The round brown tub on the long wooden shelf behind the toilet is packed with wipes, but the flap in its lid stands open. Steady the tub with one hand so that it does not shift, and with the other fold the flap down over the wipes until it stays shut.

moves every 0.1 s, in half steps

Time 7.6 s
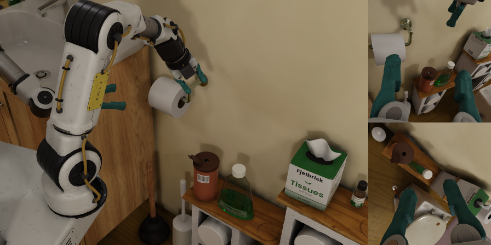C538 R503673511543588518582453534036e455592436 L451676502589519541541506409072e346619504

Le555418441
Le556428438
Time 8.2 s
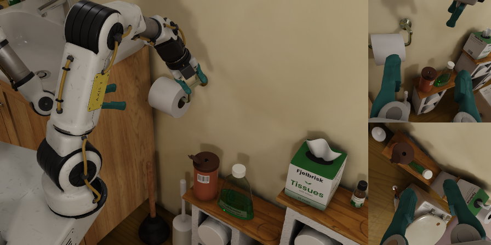C538 R504673511543588518582453534036e455592436 L451675502589519541541505409072e360602488

hold
L525504491500490500500
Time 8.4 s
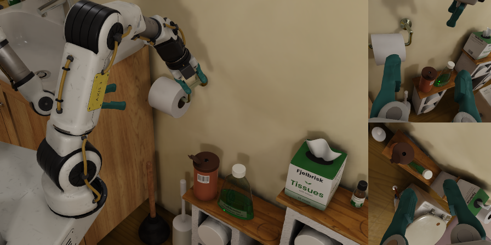C538 R503673511543588518582453534036e455592436 L451676502589519541541505409072e360602488

L552512484501482497500
L582522477500472496500
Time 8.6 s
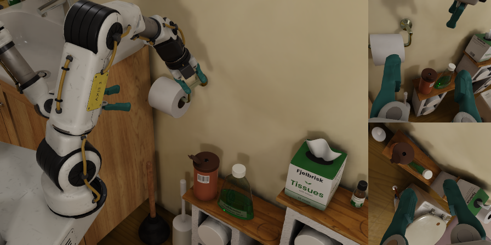C538 R503673511543588518582453534036e455592436 L456676501587519546546505411072e365605490

L597530477500466496500
L604540478501462497500
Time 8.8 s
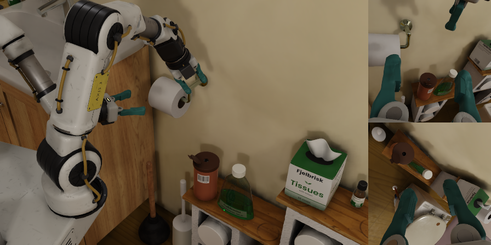C538 R503673511543588518582453534036e455592436 L466679499581517556556504417072e376612493

L602544483501462497500
L601548491500462496500
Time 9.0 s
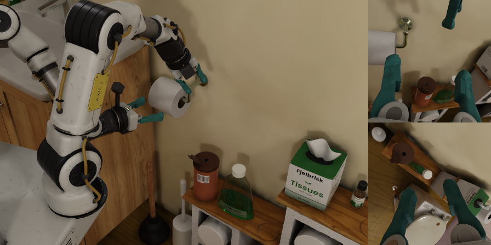C538 R504673511543588518582453534036e455592436 L476684498574516566566504425072e389621493

L601552497500462496500
L601556501500462496500
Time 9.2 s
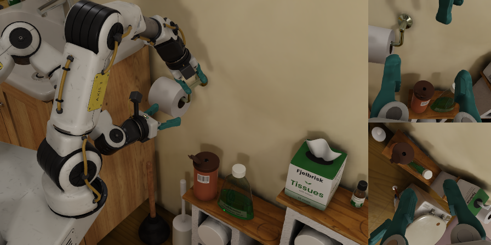C538 R504673511543588518582453534036e455592436 L487688498565514575575503434072e400632490

L595556506500464496500
L577550510500470496500
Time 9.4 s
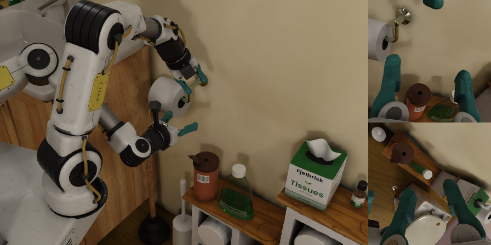C538 R504673511543588518582453534036e455592436 L497694498555513582583502444072e409643483

L555540511500478496500
L527522508499488498500
